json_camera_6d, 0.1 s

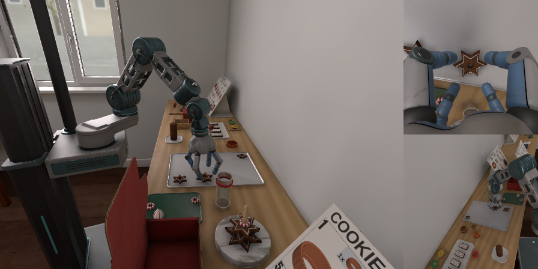R 10 144 861, 8 91 40, 91 10 -40, 70, tips 0 -45 157, 44 0 157, 0 44 157, -44 0 157. Base. Camera 540, 2 -91 -42
{"arm": {"position": [0.010, 0.144, 0.861], "rotation": [0.405, -0.399, 0.823, 0.911, 0.100, -0.400], "gripper": 0.070, "thumb": [0.000, -0.045, 0.157], "index": [0.044, 0.000, 0.157], "middle": [0.000, 0.044, 0.157], "ring": [-0.044, 0.000, 0.157]}, "base": [0.000, 0.000, 0.000]}

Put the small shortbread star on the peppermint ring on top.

{"arm": {"position": [0.015, 0.149, 0.863], "rotation": [0.406, -0.379, 0.832, 0.914, 0.169, -0.369], "gripper": 0.070, "thumb": [0.000, -0.045, 0.157], "index": [0.045, 0.000, 0.157], "middle": [0.000, 0.044, 0.157], "ring": [-0.044, 0.000, 0.157]}, "base": [0.000, 0.000, 0.000]}
